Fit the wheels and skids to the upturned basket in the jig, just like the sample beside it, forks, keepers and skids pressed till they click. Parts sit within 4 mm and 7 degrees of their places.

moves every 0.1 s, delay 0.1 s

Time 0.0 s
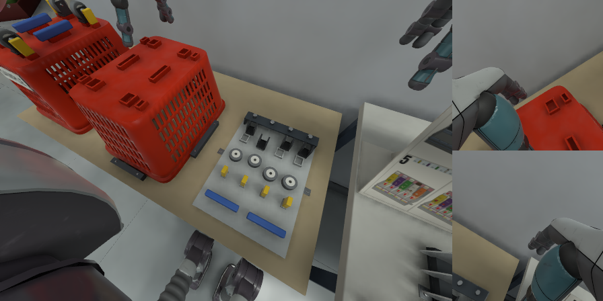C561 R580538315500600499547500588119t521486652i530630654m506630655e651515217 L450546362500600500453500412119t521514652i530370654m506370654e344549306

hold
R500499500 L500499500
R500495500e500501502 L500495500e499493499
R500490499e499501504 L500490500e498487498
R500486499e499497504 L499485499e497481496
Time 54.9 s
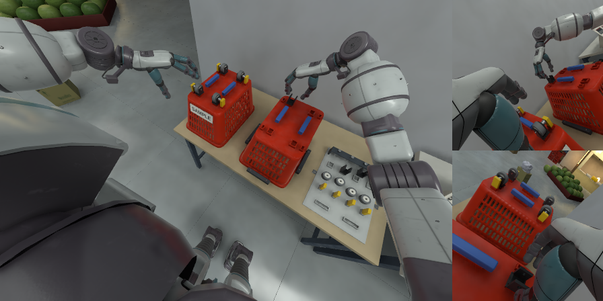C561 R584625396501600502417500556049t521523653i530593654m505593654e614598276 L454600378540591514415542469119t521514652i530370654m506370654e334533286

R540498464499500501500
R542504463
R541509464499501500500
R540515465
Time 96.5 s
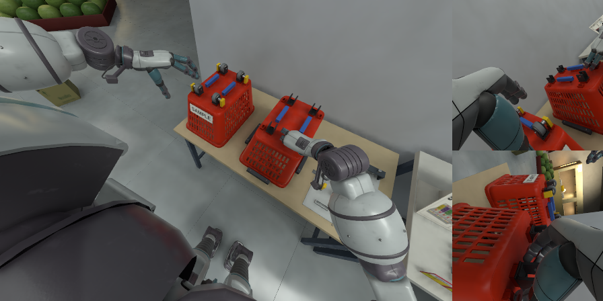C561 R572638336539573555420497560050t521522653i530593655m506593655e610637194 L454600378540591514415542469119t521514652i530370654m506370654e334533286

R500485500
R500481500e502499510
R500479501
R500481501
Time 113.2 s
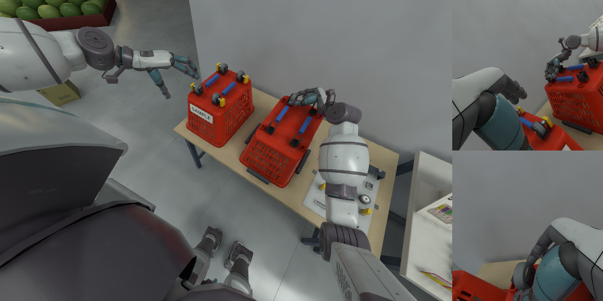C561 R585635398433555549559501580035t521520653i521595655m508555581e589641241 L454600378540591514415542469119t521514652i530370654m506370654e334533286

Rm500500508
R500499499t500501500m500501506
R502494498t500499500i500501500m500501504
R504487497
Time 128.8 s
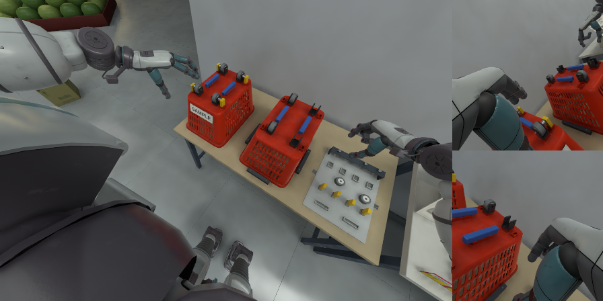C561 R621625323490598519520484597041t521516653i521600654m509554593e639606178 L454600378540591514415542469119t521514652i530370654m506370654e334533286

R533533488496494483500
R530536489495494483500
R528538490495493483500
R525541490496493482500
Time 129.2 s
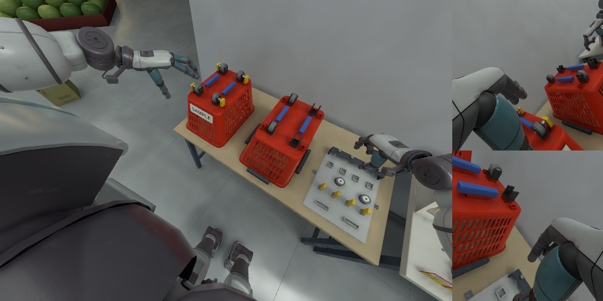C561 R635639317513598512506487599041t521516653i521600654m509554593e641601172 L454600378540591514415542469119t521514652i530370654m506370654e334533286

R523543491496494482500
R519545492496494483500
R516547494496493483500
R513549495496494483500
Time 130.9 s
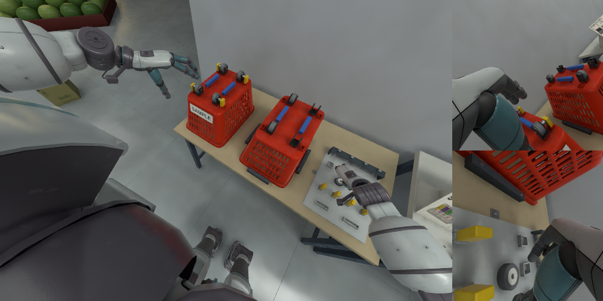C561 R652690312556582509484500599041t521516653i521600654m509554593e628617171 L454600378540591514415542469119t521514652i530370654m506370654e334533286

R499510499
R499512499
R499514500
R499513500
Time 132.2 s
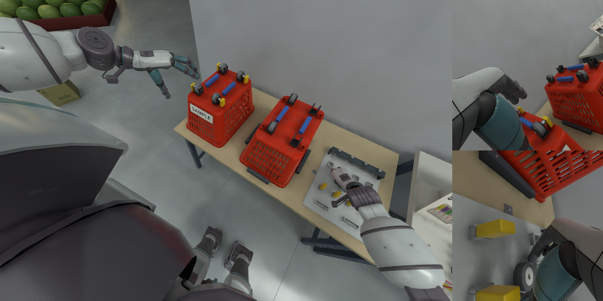C561 R652699312556582509484500599038t521517653i521598654m509554593e625621172 L454600378540591514415542469119t521514652i530370654m506370654e334533286

Rt500504500i500495500
Rt500504500i500495500
Rt500504500i500496500
Rt500504500i500496500
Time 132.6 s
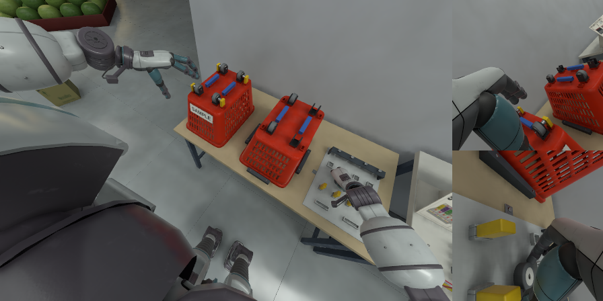C561 R652699312556582509484500599029t521523653i522591655m509554593e625621172 L454600378540591514415542469119t521514652i530370654m506370654e334533286

Rt500504500i500496500
Rt500502500i500497500
Rt501508498i501492498m500500497
R500494500t501515497i502486497m500499496
R500487501500500501500t501516497i502485497m500500496
R499478502500501502500t501517497i502484497m500500496
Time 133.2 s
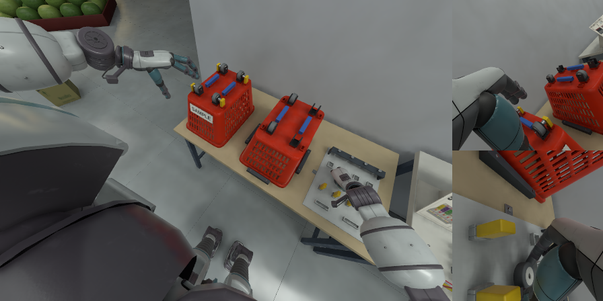C561 R651699312556582509484500599025t521526653i522588654m509554590e625621172 L454600378540591514415542469119t521514652i530370654m506370654e334533286

R498472503500501503500m500500496
R497464508502503507500m500500496
R495460512503504511500m500500496
R493460514503506515500
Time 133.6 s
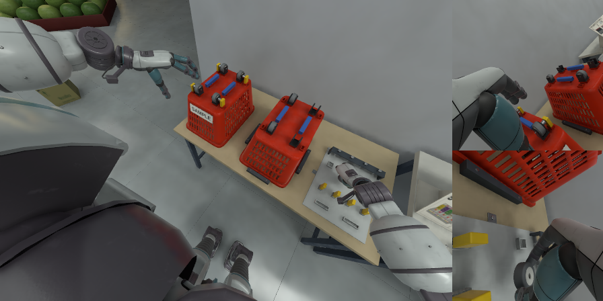C561 R651687313552585509486498599025t521526653i522588654m509554585e629616172 L454600378540591514415542469119t521514652i530370654m506370654e334533286

R492461516504507517500m500500496
R492463518504507517500
R492464518504506517500
R491465519504507518500t502517497m500502498
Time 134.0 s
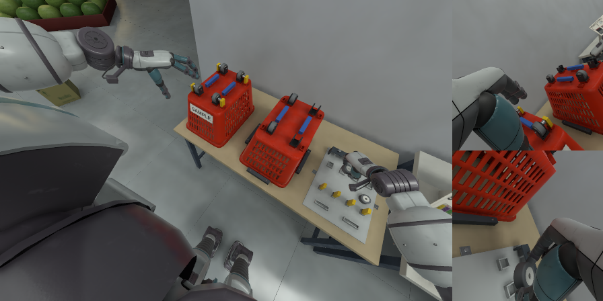C561 R646671320532594510497491600025t521526653i522588654m509554580e634612175 L454600378540591514415542469119t521514652i530370654m506370654e334533286

R490466520504507518500
R489468521504507517500
R489468522504507517500
R489469522505507518500
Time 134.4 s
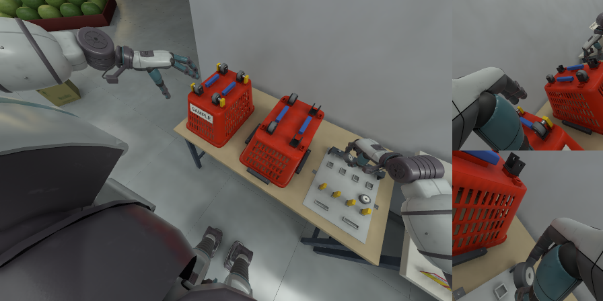C561 R641657328509599513510486599025t521526653i522588654m509556578e635612181 L454600378540591514415542469119t521514652i530370654m506370654e334533286

R489469523505507517500
R488471523504506517500
R488472523504506517500
R487473523504507517500
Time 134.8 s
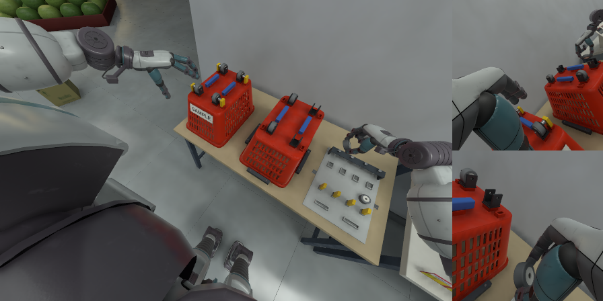C561 R635644338486597519523484596025t521526653i522588654m509556578e634614190 L454600378540591514415542469119t521514652i530370654m506370654e334533286

R486473524505507517500
R486474525505507517500
R486476525504507517500
R485476526504507517500
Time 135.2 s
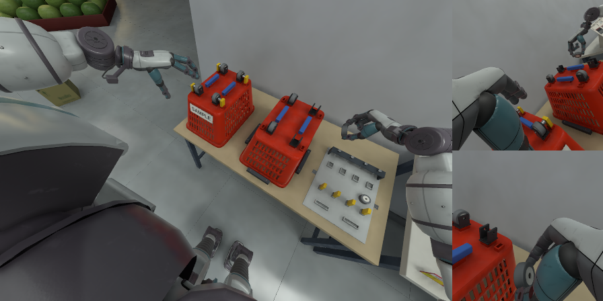C561 R629633349464589528536486592025t521526653i522588654m509556578e631619199 L454600378540591514415542469119t521514652i530370654m506370654e334533286

R484477527505507517500
R483479527505507517500
R483481528504507517500
R482483529504507516500
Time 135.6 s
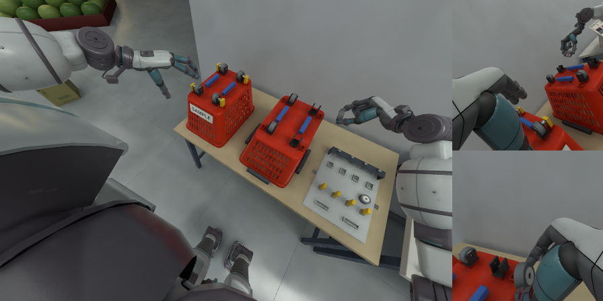C561 R621622360447576537548491587025t521526653i522588654m509556578e626624210 L454600378540591514415542468119t521514652i530370654m506370654e334533286

R481486530504507515500
R481494530504505513500
R481501529503504509500
R485509523502503505500
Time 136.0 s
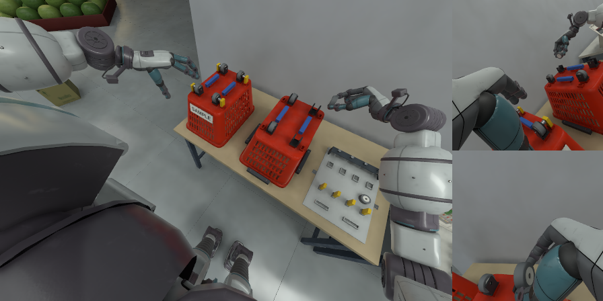C561 R613616373435561546557499582025t521526653i522588654m509556578e618629221 L454600378540591514415542468119t521514652i530370654m506370654e334533286

R490516515
R496518507
R499515502
R500508500
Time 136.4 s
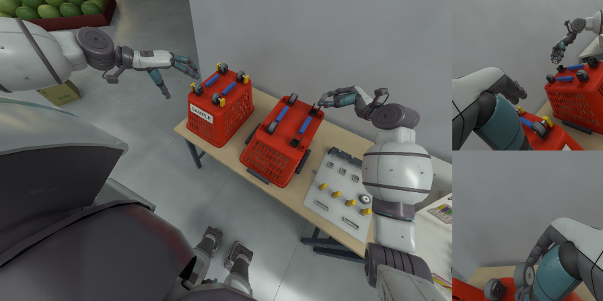C561 R608621380433557548559500581025t521526653i522588654m509556578e613632226 L454600378540591514415542468119t521514652i530370654m506370654e334533286

R500503500500500501500
R500500500
hold
R500501499
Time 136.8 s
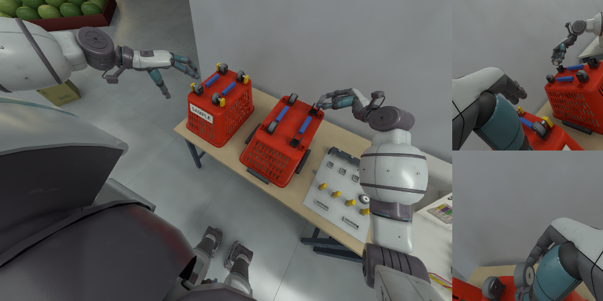C561 R608623381433556548559501581025t521526653i522588654m509556578e612633226 L454600378540591514415542469119t521514652i530370654m506370654e334533286

R500504500
R499506500501500501500
R499506500
R500505500
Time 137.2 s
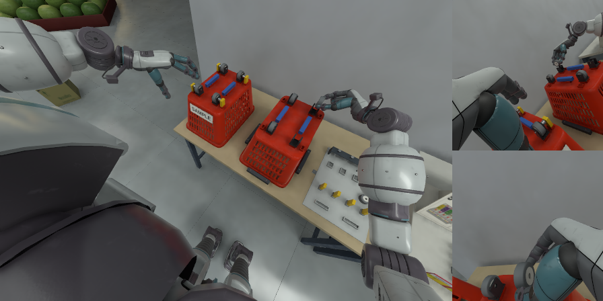C561 R608625381432555549559501581025t521526653i522588654m509556578e611633225 L454600378540591514415542469119t521514652i530370654m506370654e334533286

R500504500
R499505500
hold
hold
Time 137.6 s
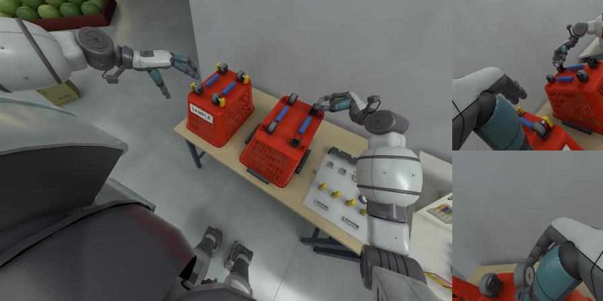C561 R608627381432555549559501581025t521526653i522588654m509556578e611634225 L454600378540591514415542469119t521514652i530370654m506370654e334533286

hold
hold
R500504500
R501508500
R500513500
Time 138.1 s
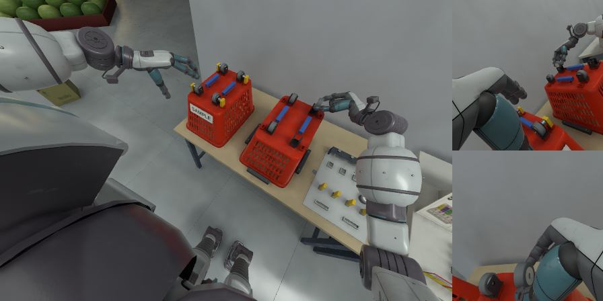C561 R608628381432555549559501581025t521526653i522588654m509556578e611634225 L454600378540591514415542469119t521514652i530370654m506370654e334533286

R500515500500501499500
R500514500
R500510500
R500505500
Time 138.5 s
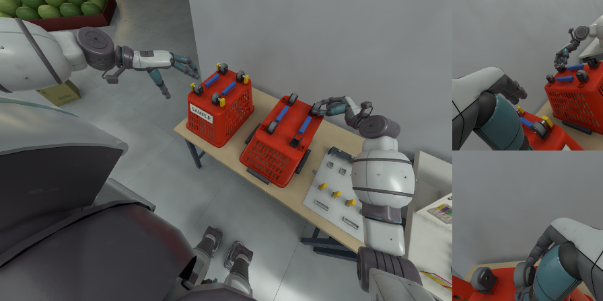C561 R608633381433556549559500580025t521526653i522588654m509556578e609636224 L454600378540591514415542469119t521514652i530370654m506370654e334533286

hold
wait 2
Rt503516497
R500501500t502508499i501492499
Rt499500500i500499500
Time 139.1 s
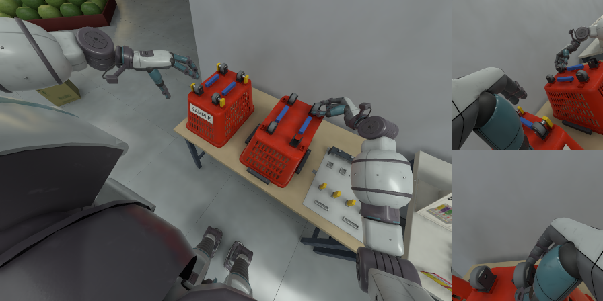C561 R608634381433556549559500580026t521526653i522588654m509556578e609636223 L454600378540591514415542469119t521514652i530370654m506370654e334533286

R500501500t499500500i500501500
Rt499499500
Ri500501500
Rt500499500
Rt500495500i499505500m500500501
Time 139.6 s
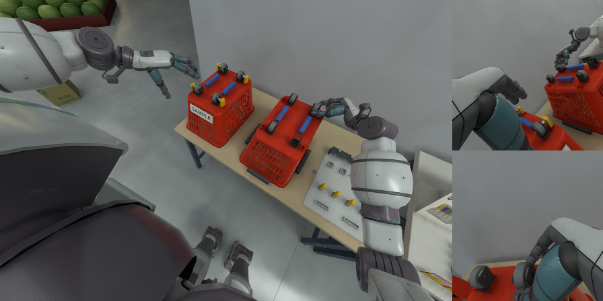C561 R608635381433556549559500580029t521524653i522590655m509556578e609636223 L454600378540591514415542469119t521514652i530370654m506370654e334533286

Rt500491500i499509500m500499506
Rt500493500m500500507
Rm500500507
Rm500500507
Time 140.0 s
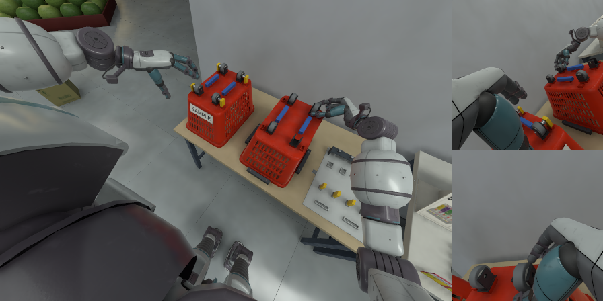C561 R608635381433556549559500580040t521517653i521598655m509555584e609636223 L454600378540591514415542469119t521514652i530370654m506370654e334533286

Rt501500500m500499506
R501497499i500501500m500499505
R503491497
R506483495
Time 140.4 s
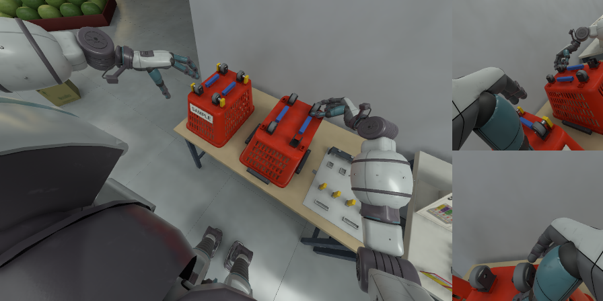C561 R608634381433556549559500580041t522516653i521599655m509554592e609636223 L454600378540591514415542469119t521514652i530370654m506370654e334533286

R508477494t499500500
R512472489499500499500
R517468483497500497500
R524470475495500494500e529480486
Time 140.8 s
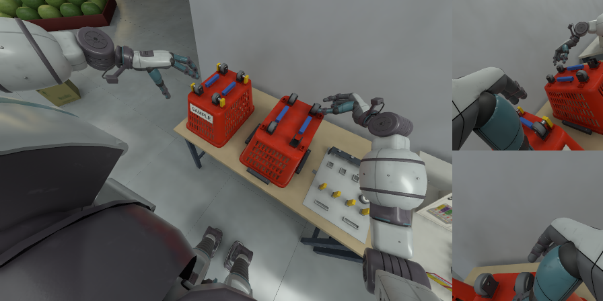C561 R612626378434556549560500580041t521516653i521600655m509554593e613633222 L454600378540591514415542469119t521514652i530370654m506370654e334533286

R529477467491501491500e533476480
R530487461489502489500e532475476
R530495460487502488500
R528503461486502487500
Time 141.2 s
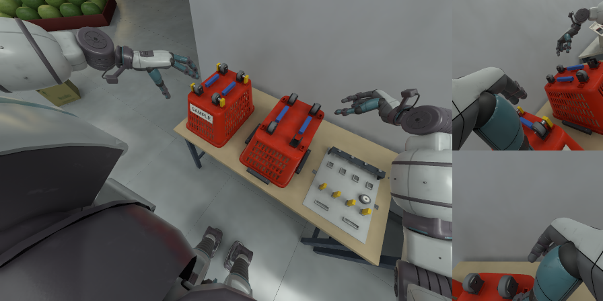C561 R623616364442569544562502579041t521516653i521600655m509554593e625624214 L454600378540591514415542469119t521514652i530370654m506370654e334533286

R528508462486502486500
R527513462486501486500
R526516462486501486500
R525518463486502486500
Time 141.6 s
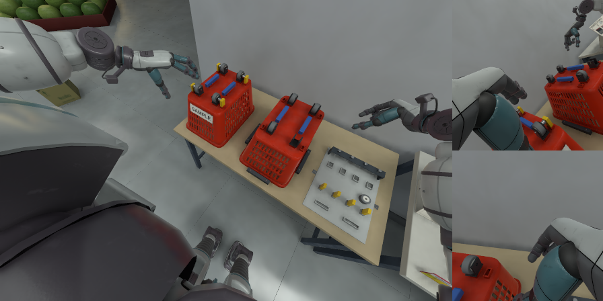C561 R635620347459586530565504576041t521516653i521600655m509554593e634615203 L454600378540591514415542469119t521514652i530370654m506370654e334533286

R524520464487502486500
R524522466486502486500
R523525466486502486500
R522526467486502486500
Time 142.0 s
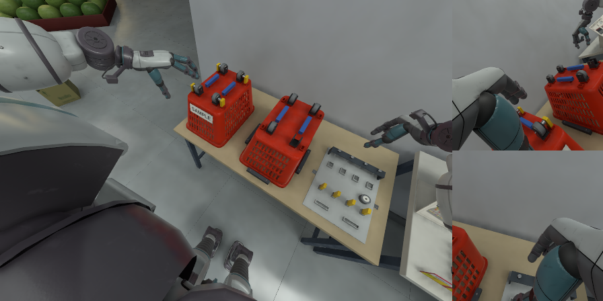C561 R647629331478597514568505573041t521516653i521600655m509554593e639608193 L454600378540591514415542469119t521514652i530370654m506370654e334533286

R521528467486502487500
R522529468487503486500
R521531469487503486500
R519533470486502486500
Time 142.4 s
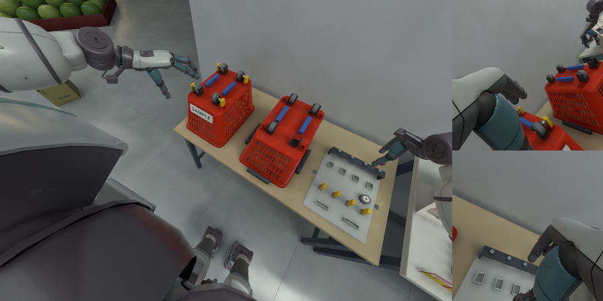C561 R657641317498600495572505570041t521516653i521600655m509554593e642604186 L454600378540591514415542469119t521514652i530370654m506370654e334533286

R519534471486502486500
R518538473486502486500
R517540474486502486500
R516541476487502486500
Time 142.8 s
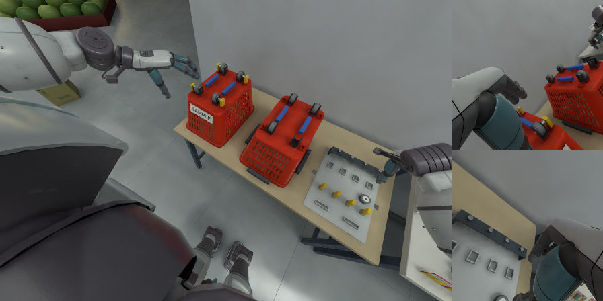C561 R666655303517596476575504566041t521516653i521600655m509554593e641604183 L454600378540591514415542469119t521514652i530370654m506370654e334533286

R515542478488503487500e494509503
R512542481490502489500e494510504
R510540485493501492500
R506537489496501495500
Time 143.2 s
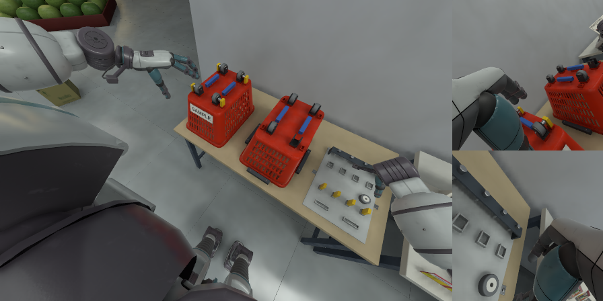C561 R673672293532586460577501563041t521516653i521600655m509554593e639607184 L454600378540591514415542469119t521514652i530370654m506370654e334533286

R504530493498500498500
R503524496499500499500
R502519498
R500513500
